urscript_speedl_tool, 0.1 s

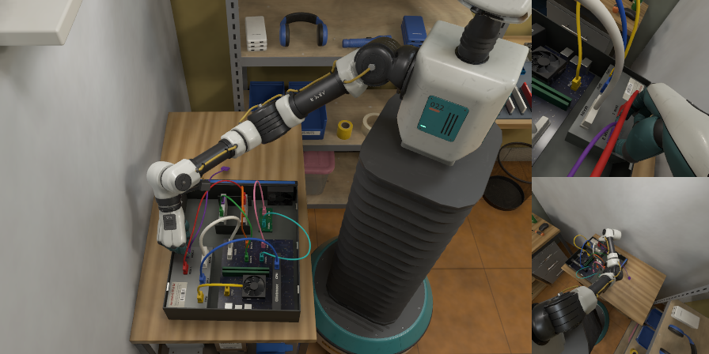R -216 1105 572, 16 99 1, -2 1 -100, 10, tips 13 30 125, 15 63 126, 7 45 62, -10 43 56, -22 42 51. Base. Camera 1215, 0 81 59, 100 0 0

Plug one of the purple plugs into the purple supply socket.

speedl(in_tool([-0.009, -0.004, 0.015, 0.00, 0.00, 0.00]), a=5)
rq_move(255)
set_thumb([0.000, 0.000, 0.000])
set_index([0.000, 0.000, 0.000])
set_middle([0.000, 0.000, 0.000])
set_ring([0.000, 0.000, 0.000])
set_little([0.000, 0.000, 0.000])
set_base([0.000, 0.000, 0.00])
